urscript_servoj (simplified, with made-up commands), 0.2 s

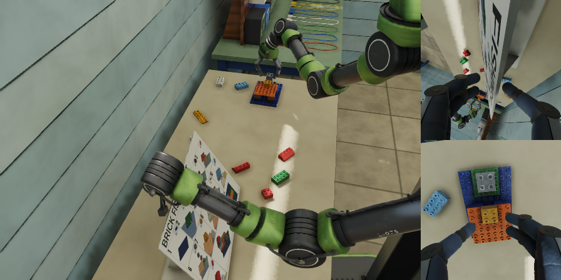R joints 73 40 67 30 -85 127, 317 -823 854, -5 2 -100, -95 29 6, 45, tips 0 -32 145, 12 30 146, -12 31 146. L joints -12 43 79 27 -94 -154, 646 -38 987, -37 -51 -78, 93 -21 -31, 35, tips 0 27 145, 12 -25 147, -12 -25 147. Torso joints 540. Base. Camera 531 580 1724, 4 -74 -67, -100 -1 -4
right: servoj([1.2742, 0.7038, 1.1611, 0.5239, -1.4806, 2.2233])
right: rq_move(163)
right: set_thumb([0.000, -0.032, 0.145])
right: set_index([0.012, 0.030, 0.146])
right: set_middle([-0.012, 0.031, 0.146])
left: servoj([-0.2174, 0.7514, 1.3789, 0.4632, -1.6329, -2.6857])
left: rq_move(185)
left: set_thumb([0.000, 0.027, 0.145])
left: set_index([0.012, -0.025, 0.147])
left: set_middle([-0.012, -0.025, 0.147])
set_torso([0.540])
set_base([0.000, 0.000, 0.0000])

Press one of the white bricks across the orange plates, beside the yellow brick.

left: servoj([-0.2176, 0.7965, 1.3439, 0.4632, -1.6422, -2.6810])
left: set_index([0.012, -0.026, 0.147])
set_base([0.000, 0.000, 0.0001])
